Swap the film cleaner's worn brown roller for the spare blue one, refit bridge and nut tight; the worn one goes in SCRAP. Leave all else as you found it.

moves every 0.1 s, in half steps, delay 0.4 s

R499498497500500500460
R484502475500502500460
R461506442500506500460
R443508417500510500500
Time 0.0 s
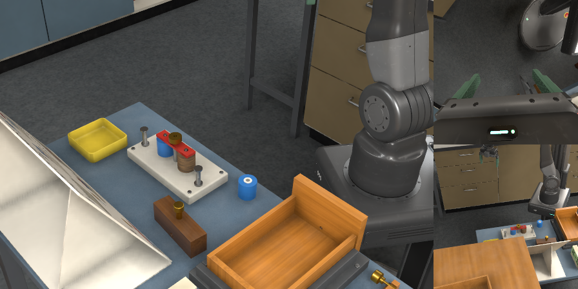C538 R552643583500600500518500402110e576550500

R438508409500510500460
R435508410500510500465
R436508408499512502500
R436508408499512502500
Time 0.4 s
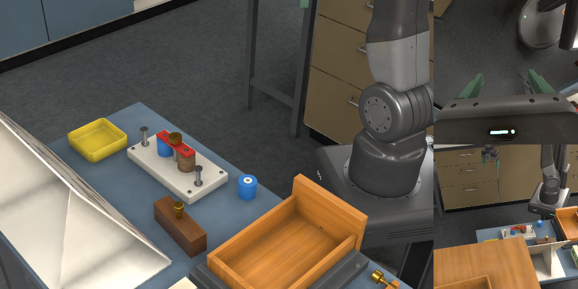C538 R545644573500600500514500401071e577549494

R436508408499510502500
R434510407500510500500
R435510406500512500500
R434508407499512502500
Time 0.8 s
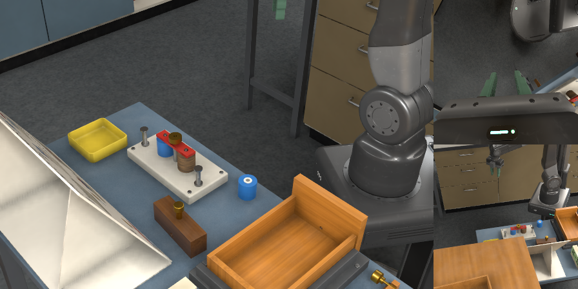C538 R531646554500600500506500400036e579547486

R436510408499510502500
R436510408497510501500
R434510407497512501500
R433508409499512502500
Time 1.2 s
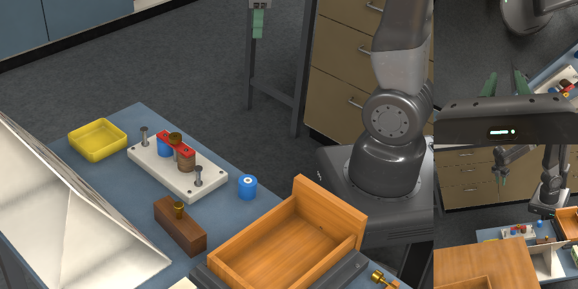C538 R517648535501600501498501400036e580547481

R433508409499510502500
R433508409499510502500
R434510407497510501500
R434510407497512501500
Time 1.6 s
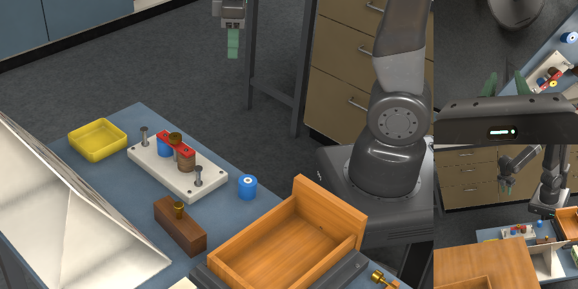C538 R504650516501600501489501401036e577547480

R435510410499512502500
R436520413499512502500
R439534415499512502500
R454548434498512499500
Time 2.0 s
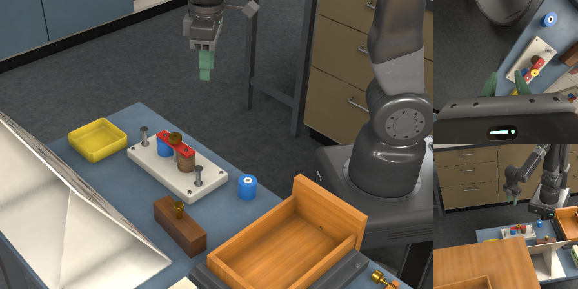C538 R490652496501600500482501402036e568549477

R474560463497510501500
R491550488499536502500
R499524497499576502500
R500506500499604502500
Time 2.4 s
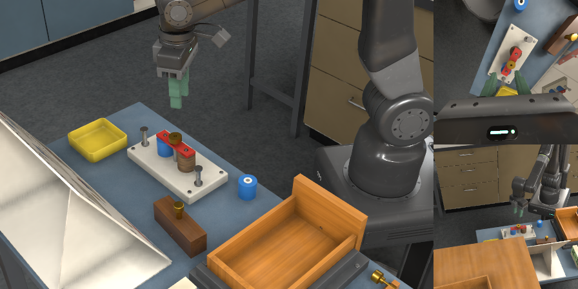C538 R478659479501600501473501404036e556552473

R500500500500612500500
R500500500500614500500
R502500501500614500500
R502502501500612500500
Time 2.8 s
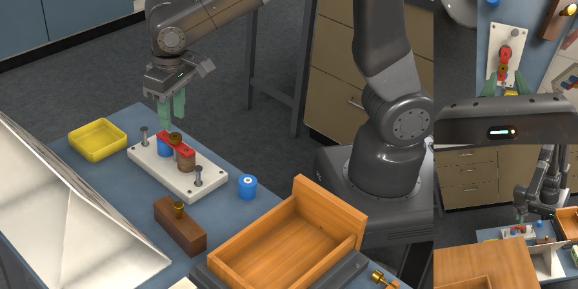C538 R476666478500600500431500427036e551553472

R502502501500612500500
R503502499500614500500
R503500499502614501500
R500500500502614501500
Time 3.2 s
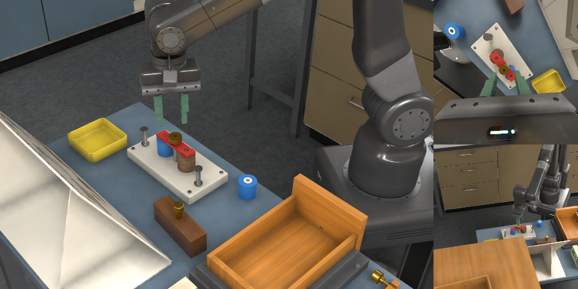C538 R476666478501600500400501502036e551554472

R500500500500612500500
R502502501500584500500
R503500499500540500500
hold
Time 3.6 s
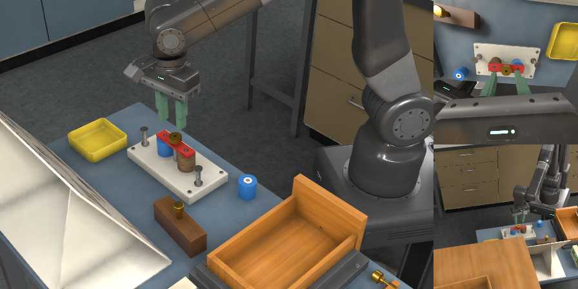C538 R476667478500600500435500576036e550554472

hold
hold
hold
hold
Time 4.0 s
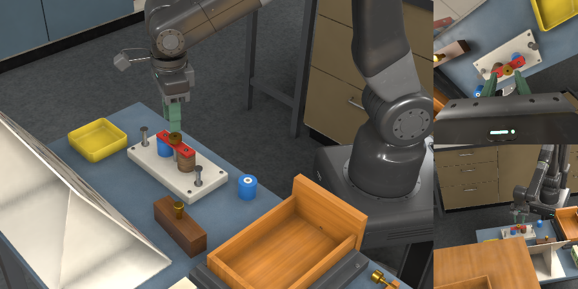C538 R476667478501600500468500595036e550554472

R504498502
hold
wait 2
R505516503
R506536506
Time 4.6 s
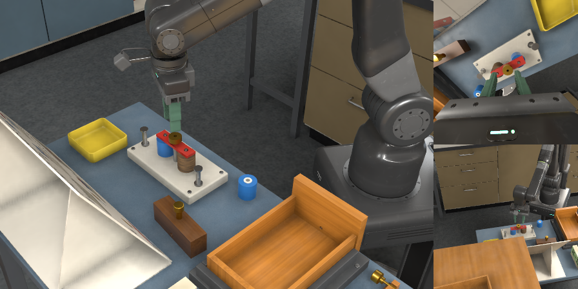C538 R476667478501600500468500595036e550554472

R507544508
R506542506
R505534503
R502526501
R502514501
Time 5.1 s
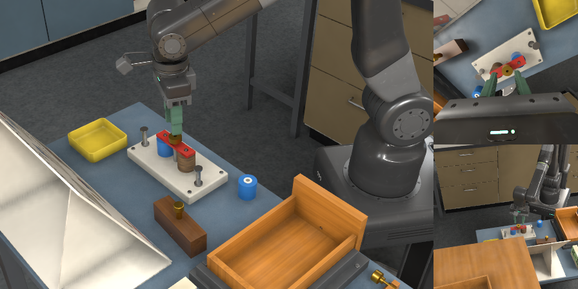C538 R477672478501600500468500595036e547555472

hold
hold
hold
R502498501500500500479
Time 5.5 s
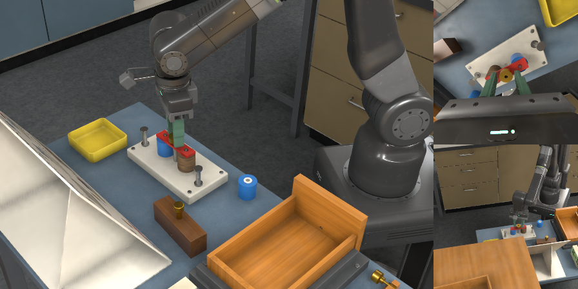C538 R477679479501600500468500595036e544556471

hold
hold
hold
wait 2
R501498498499476502500
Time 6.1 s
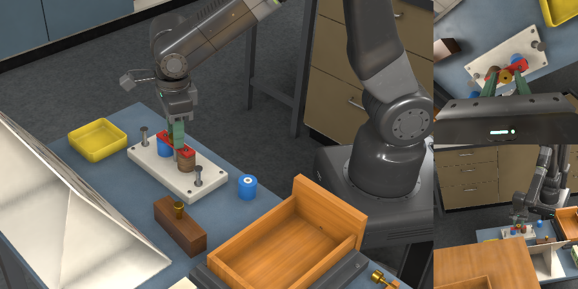C538 R477679479501600500468500595036e544556471

R501498498499434502500
R501496498500404500500
R501496498500396500500
R501494498500394500500
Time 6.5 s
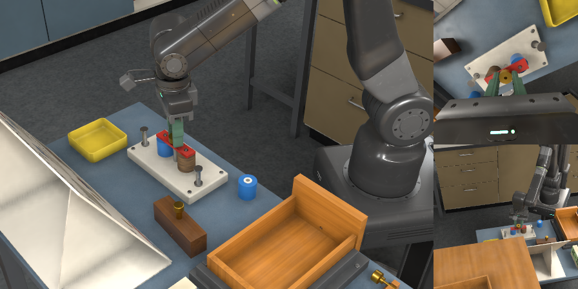C538 R477679479500600500462500592025e544556471

R501494498499392502500
R503492499499392502500
R503492499500394500500
R504492497500394500500
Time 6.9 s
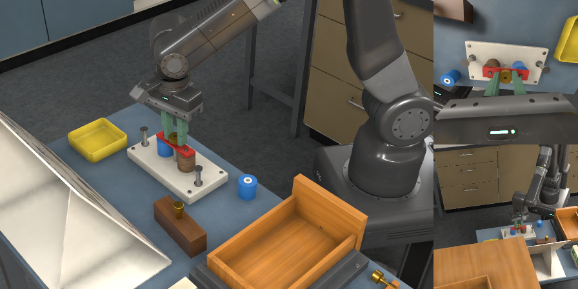C538 R477679479501600500410500543025e544556471

R504492497500394500500
R504492497500394500500
R504492497500392500500
R504492497500392500500
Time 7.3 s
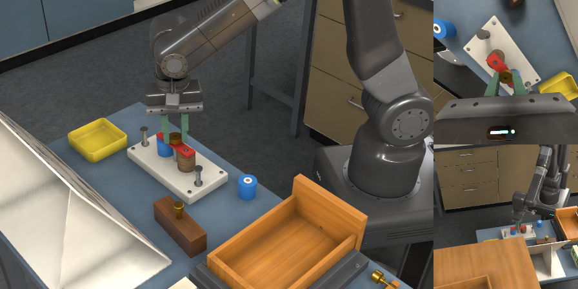C538 R477679479500600500406500466025e544556471

R505492498500394500500
R505492498500394500500
R504492500500392500500
R504492500500392500500
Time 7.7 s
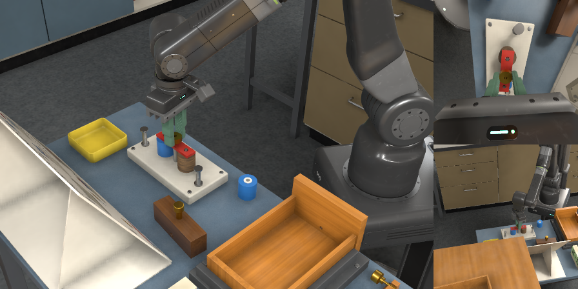C538 R477679479500600500458500409025e544556471

R504492500500394500500
R504492500500394500500
R504492500500394500500
R504492500500394500500
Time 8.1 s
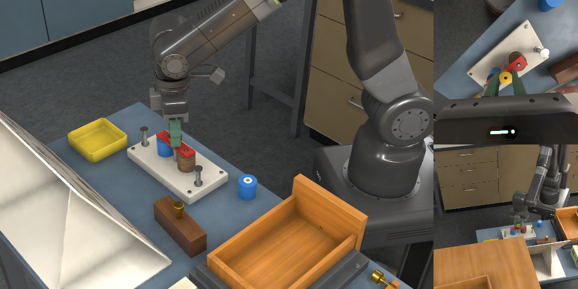C538 R477679479500600500535500406025e544556471

R504492502500392500500
R504492502500392500500
R504492502500394500500
R504492502500394500500
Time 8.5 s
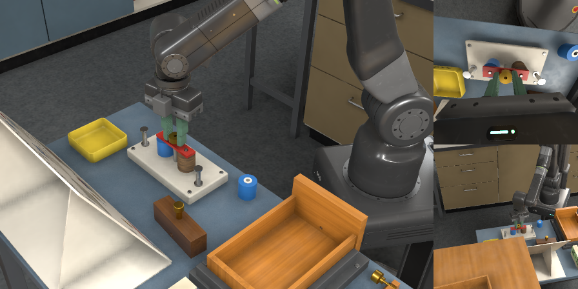C538 R477679479500600500591500458025e544556471

R504492502500394500500
R502492501500394500500
R502492501500392500500
R502492501500392500500
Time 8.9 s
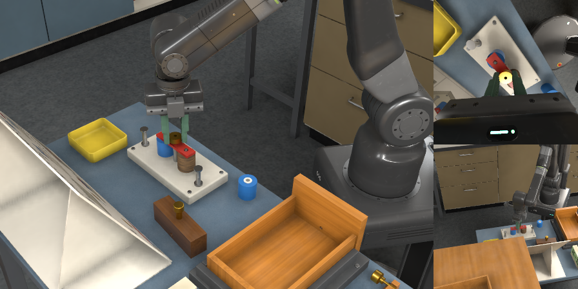C538 R477679479500600500594500535025e544556471

R502492501500394500500
R502492501500418500500
R502492501500458500500
hold
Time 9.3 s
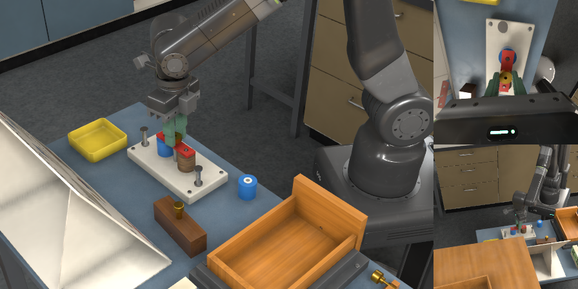C538 R477679479500600500541500591025e544556471

hold
R500494500500502500510
R502494501500506500500
R502496501500506500500
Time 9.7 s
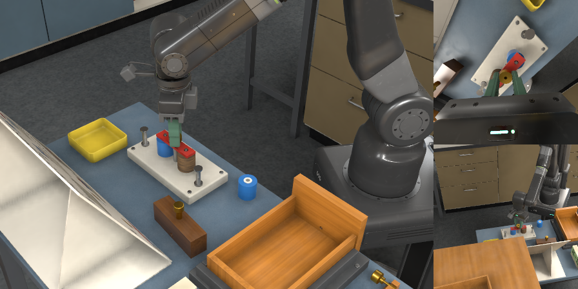C538 R477679479500600500504500600025e544556471

R503498499500506500500
R503502499500510500500
R503502499500520500500
R502502501500554500500
